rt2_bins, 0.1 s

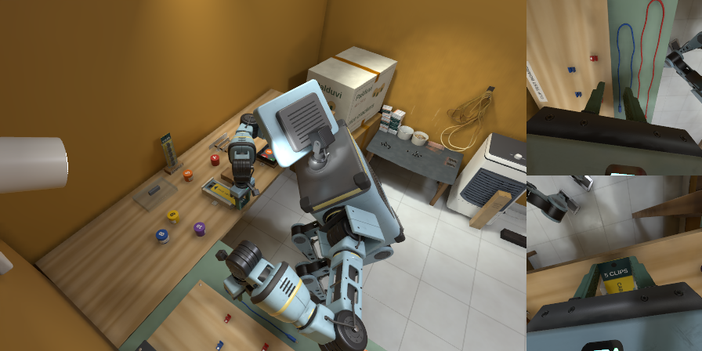R 443 -19 845, -1 4 -100, 61 79 2, 53. L 431 421 962, 0 0 -100, -79 -61 0, 34. Base. Camera 412 768 1827, -5 -70 -72, -100 4 3

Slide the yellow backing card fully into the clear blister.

0 131 126 128 128 128 128 138 128 128 128 128 128 128 177 128 128 128
